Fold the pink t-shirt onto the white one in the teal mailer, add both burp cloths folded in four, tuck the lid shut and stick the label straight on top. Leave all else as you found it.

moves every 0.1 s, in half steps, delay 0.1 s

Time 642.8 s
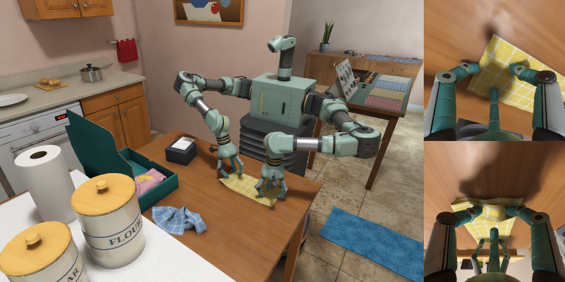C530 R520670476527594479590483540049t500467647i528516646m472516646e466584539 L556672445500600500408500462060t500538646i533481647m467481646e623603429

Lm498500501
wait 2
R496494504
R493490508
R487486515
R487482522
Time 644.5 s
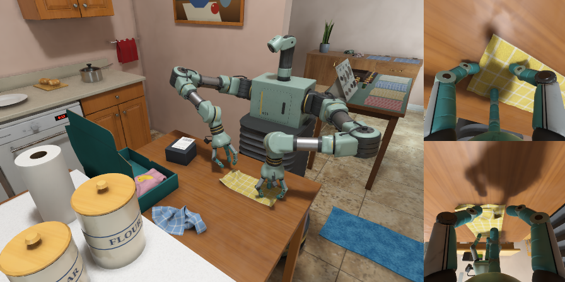C530 R515663487531592475589480541049t500467647i528516646m472516646e459582555 L556672445500600500408500462060t500538646i533481647m467481647e623603429

hold
R501498502
hold
hold
R500494504501500502500 L506498499496500496500
R496490506 L513496494492500493500m497499501
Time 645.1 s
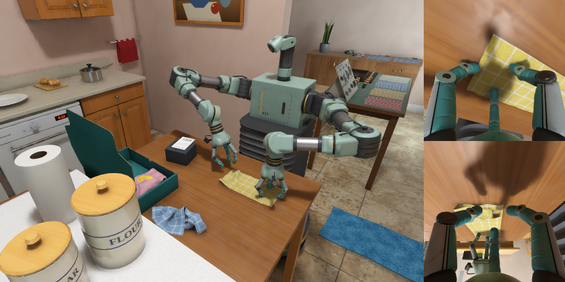C530 R515663488532591475589480541049t500467647i528516646m472516646e459582556 L556672445500600500408500462060t500538646i533481647m467481647e623603429

R491486509502500504500 L522496487490500489500
R487482509504500504500 L530496480490500489500m499498500
R484478508505500506500 L537498475
R481476507506500508500 L539498471496500496500m501499500
R479474508506500508500 L539498471m502499500
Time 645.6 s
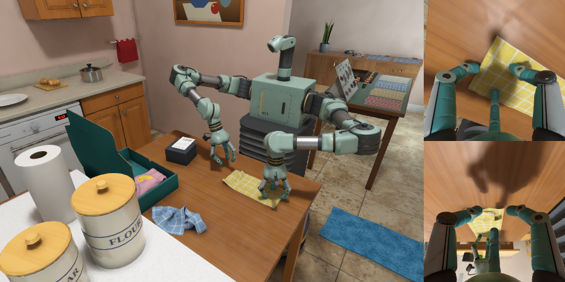C530 R513661490530593477590481540049t500467647i528516646m472516646e459580557 L560672442506600495408504462062t500538647i533481647m464481647e624601429

R478476509506500508500 L538498474
R478474509506500508500e507474505 L538498474m503500500
R476474510506500508500e509474504 L538498474
R475474508506500508500 L538498472
R473474509506500508500 L538498474
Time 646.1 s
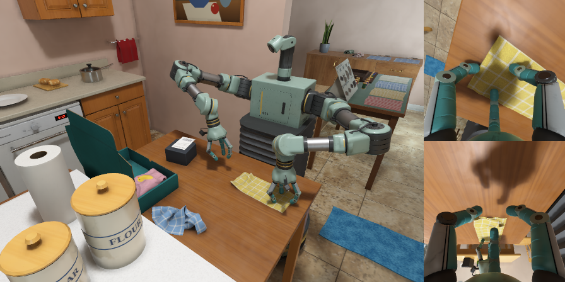C530 R508656491525595481591484539049t500467647i528516646m472516646e460575559 L568672436507600495408504462060t500538647i533481647m467480647e632600429

R472474512506500508500 L537498475
R471474514504500509500 L538498474m501500500
R470472515504500509500 L537498475
R468472516504500507500 L538498472
R468472516505500506500 L536498473
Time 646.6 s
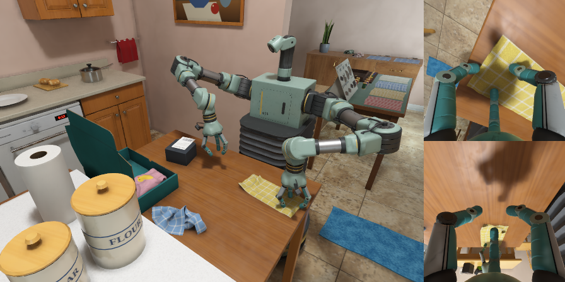C530 R502651493519597485591488539049t500467647i528516646m472516646e461570562 L575672430507600495408504462060t500538647i533481647m467481647e640600430

R468472516505500506500 L535498476
R469472518505500506500 L533498477
R469472518 L532498479
R472476516503500505500 L529498481
R478480513 L522498487
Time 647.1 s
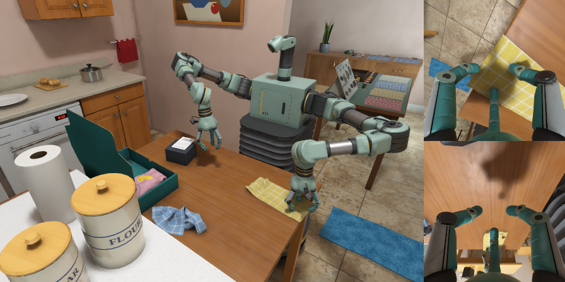C530 R495646497515598488592490539049t500467647i528516646m472516646e461567566 L582672425507600495408504462060t500538647i533481647m467481647e647600431

R487488511 L513498491
hold
hold
hold
hold
hold
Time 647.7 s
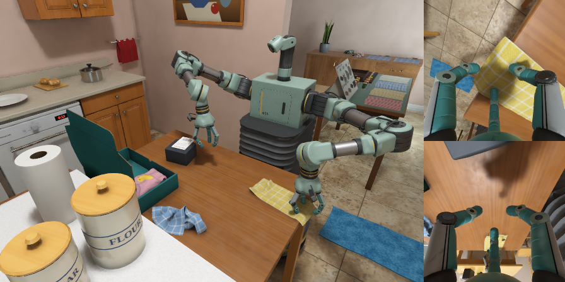C530 R492644498514598489592492538049t500467647i528516646m472516646e461566569 L585672422507600495408504462060t500538647i533481647m468481647e650600432

L499498503
Lm500500499
hold
L499498503
Lm499500500
Lm499500501
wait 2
L509498496
L516498492
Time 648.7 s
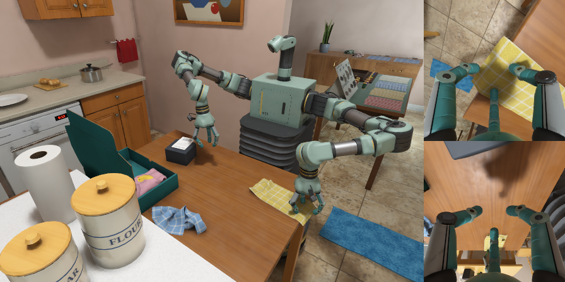C530 R492644498514598489592492538049t500467647i528516646m472516646e461566569 L585672422507600495408504462060t500538646i533481647m467481647e650600431

L516498492
L509496496
L504488498501500502500
L504480498503500505500
L507474496509500513500
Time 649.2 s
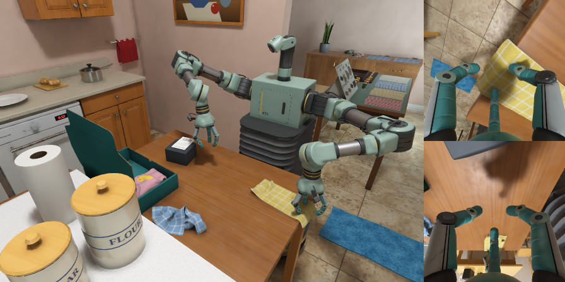C530 R492644498514598489592492538049t500467647i528516646m472516646e461566569 L587671421506600495408504462060t500538647i533481647m467481647e651600432

L511474495517500521500
R501496502 L515480490522502527500
L521488487526502529500
L523494484527504531500
L525494483526504534500
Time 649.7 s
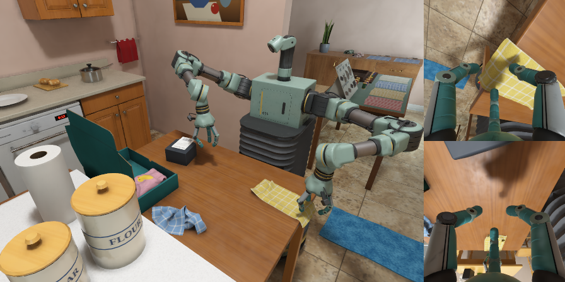C530 R492644498514598489592492538049t500467647i528516646m472516646e461566569 L589668419491599508407495463060t500538647i533481647m467481647e660601435

L525496483525504532500
L523496484525502532500
L518498487527502531500
L514500488527502531500
L511504490525502532500
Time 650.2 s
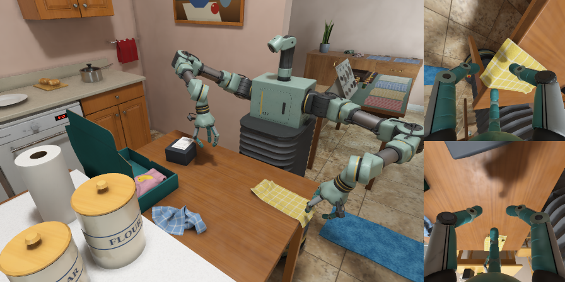C530 R492644498514598489592492538049t500467647i528516646m472516646e461566569 L593667416470591527409481462060t500538647i533481647m467481647e669606438

L510506493525502532500
L508508494525502532500
L506510495527502531500
L504512496527502531500
L504514498525502532500
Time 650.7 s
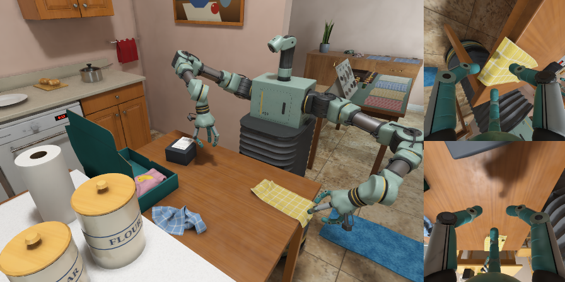C530 R493644498514598489592492538049t500467647i528516646m472516646e461566569 L594669415452576544414469459060t500538647i533481647m467481647e671611439

L502514499525502532500
L501514502525504532500
L497514504525504532500
L494514505525504532500
L489514510524502530500
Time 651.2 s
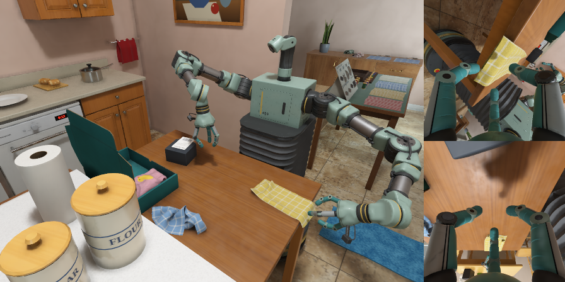C530 R492644498514598489592492538049t500467647i528516646m472516646e461566569 L594672415438554558421458454060t500538647i533481647m467481647e667618438

L486512516522502527500
L481510521517502521500
L482506522511502513500
L487502518505500506500
L492498511504500503500
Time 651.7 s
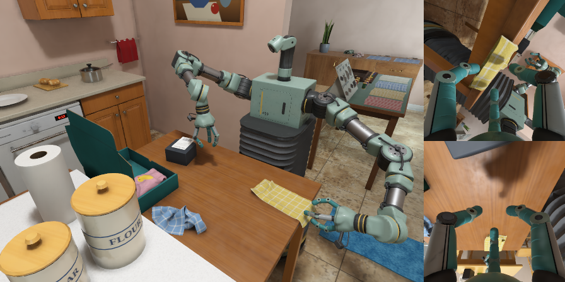C530 R492644498514598489592492538049t500467647i528516646m472516646e461566569 L591674418432535564427453450060t500538647i533481647m467481647e662625437

hold
hold
hold
L501498502501500502500t500504500i504498500m497498500
L503500501504500504500t500510500i509495500m492495500
L503502501506500508500
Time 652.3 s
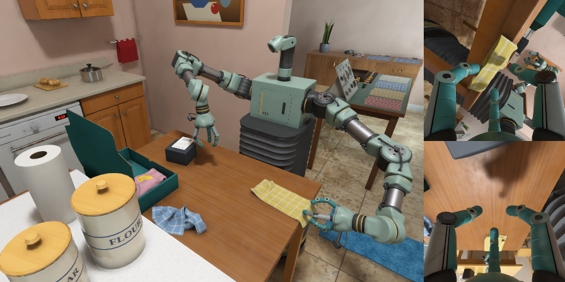C530 R492644498514598489592492538049t500467647i528516646m472516646e462566569 L590674418432534565428453449061t500539647i534480647m466481647e661626437

L503504501510500511500m494497500
L503504501511500513500
L501502502511500513500
L499500503511500513500
L498500505513500513500
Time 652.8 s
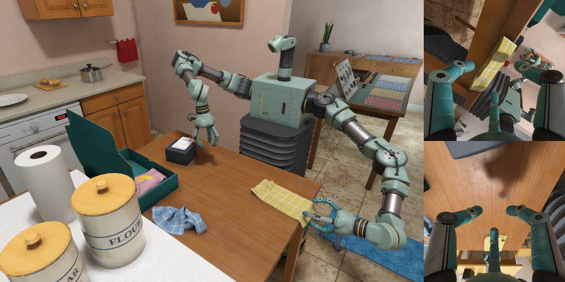C530 R492644498514598489592492538049t500467647i528516646m472516646e461566569 L591675418430525567431451446079t500548646i541476647m459476647e658630437

L495500507513500513500
L493500508511500513500
L492498511506500508500e484510499
L490496512e489500496
L491496513
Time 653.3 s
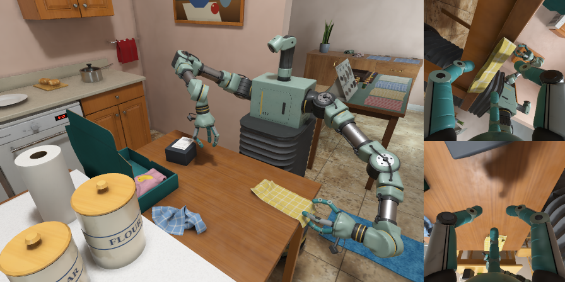C530 R492644498514598489592492538049t500467647i528516646m472516646e461566569 L590675419428513568436450442080t500548646i542476647m459476647e654634437

L492496511
hold
L498496505
hold
hold
hold
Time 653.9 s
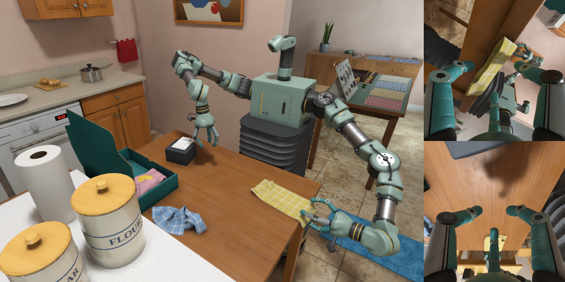C530 R492644498514598489592492538049t500467647i528516646m472516646e461566569 L588675420428513568436450442080t500548646i542476647m459476647e655633437

hold
hold
L500494504
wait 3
L496496506
L495496507
L492496511
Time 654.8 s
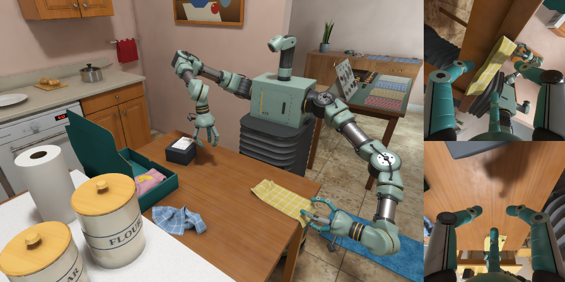C530 R492644498514598489592492538049t500467647i528516646m472516646e461566569 L588675420428513568436450442080t500548646i542476647m459476647e655633437

hold
L495498507
hold
hold
hold
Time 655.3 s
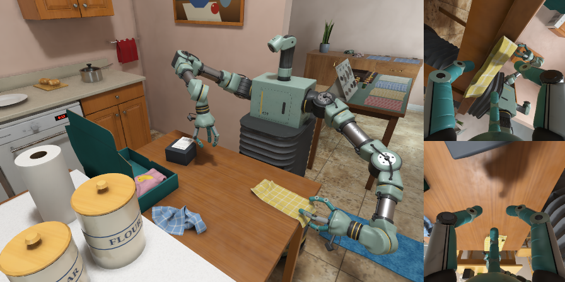C530 R492644498514598489592492538049t500467647i528516646m472516646e461566569 L587675421428513568436450442080t500548646i542476647m459476647e656633437

hold
Lt500492500i493504500m507504500
Lt500488500i490506500m511506500
Lt500488500i490506500
Lt500488500i490506500m511506500
Lt500488500i499501500m511506500
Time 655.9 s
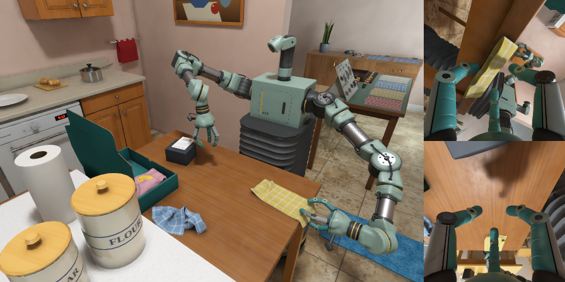C530 R492644498514598489592492538049t500467647i528516646m472516646e461566569 L587675421428513568436450442058t500536647i533481647m468482647e656633437

Lt500489500i501500500m511506500
Lt500496498i489506497m507504497
Lt500489494i475514490m517510490
Lt500480488i463521480m526515481
L499492503t500480489i463522478m525515482
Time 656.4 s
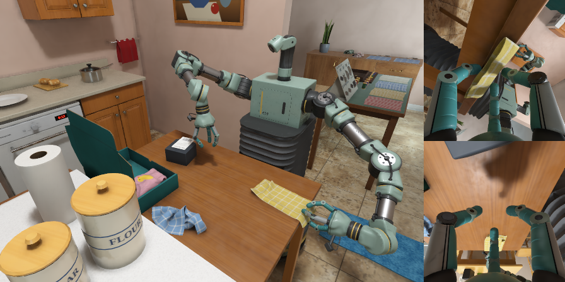C530 R492644498514598489592492538049t500467647i528516646m472516646e461566569 L587676421428513568436450442029t500520643i528484645m486492641e656633437

R500498504500500500500 Lt500484492i467520480m517510489
Lt500489496i466521479m509505497
Lt500489496m505505499
Lt500490496i468520480m501504501
Lt500490498i470519484m498502504
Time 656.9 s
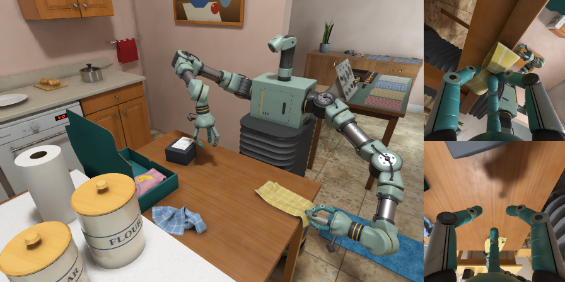C530 R493644498514598489592492538049t500467647i528516646m472516646e461566569 L588676420428514568436450442013t500510640i523485646m506500632e656633437

L496488509t500494501i476516490m493499507
Lt500498502i480514493m490497509
L493490508t500500502i482512494m489497508
Lt500501501i484510494m488497507
Lt500502502i486509495m489497507
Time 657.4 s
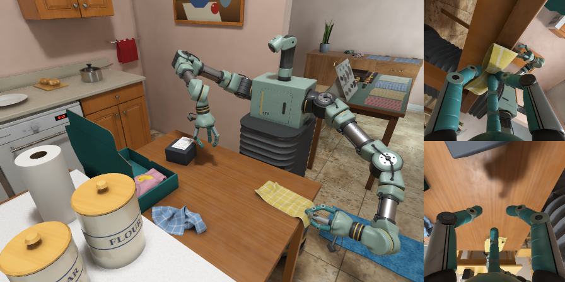C530 R493644498514598489592492538049t500467647i528516646m472516646e461566569 L589676420428514568436450442011t500509644i524486649m501497639e656632437

L493490508t500503501i487508495m491498505
Lt500503502i488507496m492498504
L493490508t500503501i489507496m492497504
Lt500502501
Lt500502501i489507497m495497503
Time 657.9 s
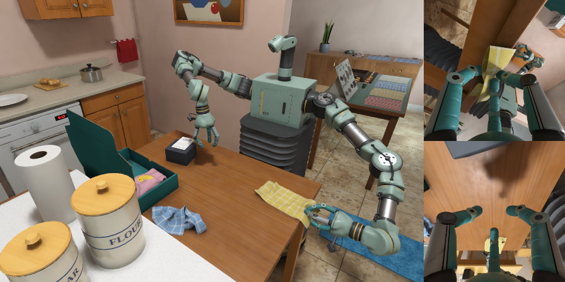C530 R493644498514598489592492538049t500467647i528516646m472516646e461566569 L588676420428514568435450442018t500512645i524485649m491495644e656633437

Li490507497
L494490505
hold
hold
hold
